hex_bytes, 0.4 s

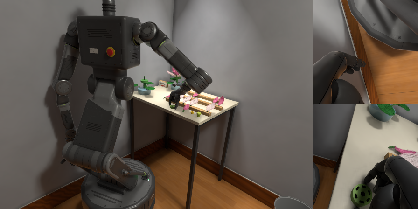R 125 481 1214, -16 98 -8, -47 0 88, 34, tips 15 13 124, 15 80 125, 6 44 74, -10 40 66, -21 39 59. L -564 841 1033, -34 73 -59, -24 -67 -70, 96, tips 15 12 123, 21 -106 124, 4 -106 125, -13 -107 122, -28 -104 102. Base. Camera 1256, 1 36 93, 100 -3 0

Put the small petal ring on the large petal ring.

800800800800800800BDC80084F80080079D800800800800800800800800800800800800800800800800000800800800800800800800800800800800800800800800800800800
